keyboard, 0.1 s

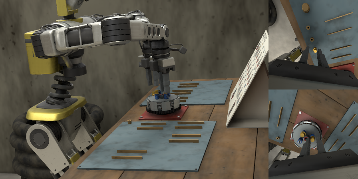R 77 373 1618, 2 100 2, 39 1 -92, 21. L 41 409 1907, 0 100 0, 69 0 -73, 28. Base. Camera 471, -2 22 98, 99 10 0

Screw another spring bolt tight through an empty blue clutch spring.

R> x6
